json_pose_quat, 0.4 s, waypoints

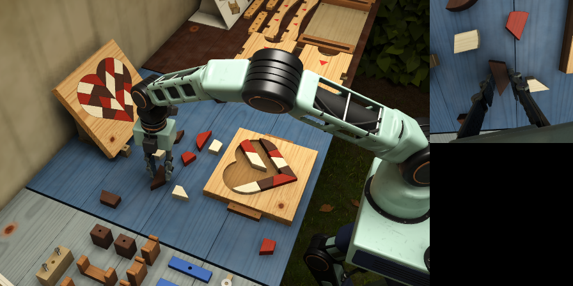R 621 63 836, 0 0 -100, -98 -19 0, 31. Base. Camera 174 709 1735, 28 -64 -71, -91 -41 1
{"arm": {"position": [0.621, 0.063, 0.836], "rotation": [0.002, 0.771, -0.637, -0.001], "gripper": 0.031}, "base": [0.000, 0.000, 0.000]}

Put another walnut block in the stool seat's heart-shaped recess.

{"arm": {"position": [0.601, 0.052, 0.872], "rotation": [0.001, 0.831, -0.556, 0.000], "gripper": 0.025}}
